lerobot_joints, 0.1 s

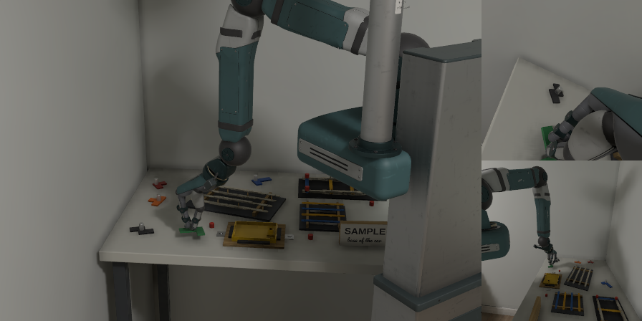R joints -31 64 115 -36 7, 465 262 46, -3 7 -100, 91 42 0, 3, tips 15 35 125, 21 51 126, 4 56 125. Torso joints 810. Camera -823 924 768, 79 -50 -36, -53 -85 0
{"j1.pos": -30.6, "j2.pos": 64.4, "j3.pos": 114.5, "j4.pos": -36.1, "j5.pos": 7.2, "grip.pos": 3, "thumb_x.pos": 14.9, "thumb_y.pos": 35.2, "thumb_z.pos": 124.9, "index_x.pos": 21.1, "index_y.pos": 51.1, "index_z.pos": 125.8, "middle_x.pos": 4.3, "middle_y.pos": 55.6, "middle_z.pos": 125.2, "t1.pos": 810.1}

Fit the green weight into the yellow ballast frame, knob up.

{"j1.pos": -27.4, "j2.pos": 58.2, "j3.pos": 123.1, "j4.pos": -38.5, "j5.pos": 7.0, "grip.pos": 0, "thumb_x.pos": 16.0, "thumb_y.pos": 41.5, "thumb_z.pos": 122.8, "index_x.pos": 21.1, "index_y.pos": 52.1, "index_z.pos": 124.8, "middle_x.pos": 4.5, "middle_y.pos": 54.4, "middle_z.pos": 124.7, "t1.pos": 810.0}
